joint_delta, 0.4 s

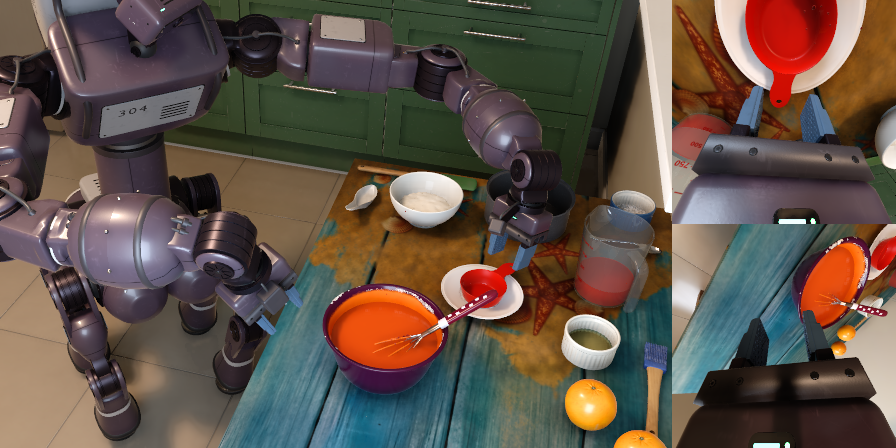R joints 118 45 -64 67 -75 81 -143, 839 -21 948, -8 44 -89, -16 88 45, 44. L joints 85 80 -48 72 95 -82 112, 793 475 827, 3 -17 -98, -98 -18 0, 48. Torso joints 81. Camera 1594 -380 1724, -69 41 -60, 50 87 2

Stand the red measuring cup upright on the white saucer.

R499499500499500500500500 L470606541607558474527500
